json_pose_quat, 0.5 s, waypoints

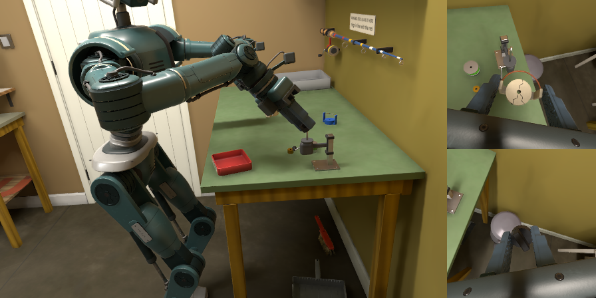R 537 -252 224, 67 -1 -75, 46 -79 42, 28. L 452 -39 227, 64 -23 -74, -34 -94 -1, 61. Base. Camera 483 -991 503, -18 90 -41, 98 15 -10
{"right": {"position": [0.537, -0.252, 0.224], "rotation": [0.121, 0.884, 0.304, 0.335], "gripper": 0.028}, "left": {"position": [0.452, -0.039, 0.227], "rotation": [0.060, 0.918, -0.162, 0.358], "gripper": 0.061}, "base": [0.000, 0.000, 0.000]}

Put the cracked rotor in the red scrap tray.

{"right": {"position": [0.536, -0.252, 0.225], "gripper": 0.022}, "left": {"position": [0.362, -0.034, 0.196], "rotation": [0.128, 0.871, -0.333, 0.337], "gripper": 0.056}}
